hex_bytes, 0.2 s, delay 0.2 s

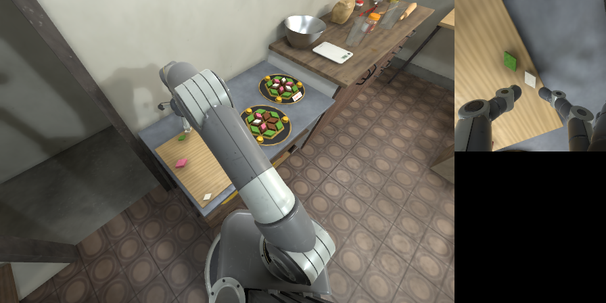R -206 706 619, 0 100 1, -22 -1 97, 28, tips 0 -27 176, 30 124 158, 0 25 179, -30 124 157. Camera 783, 0 84 54, 100 0 0

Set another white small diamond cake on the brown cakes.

8098017FE7FD81380BD07800800800800800800800800800800800800
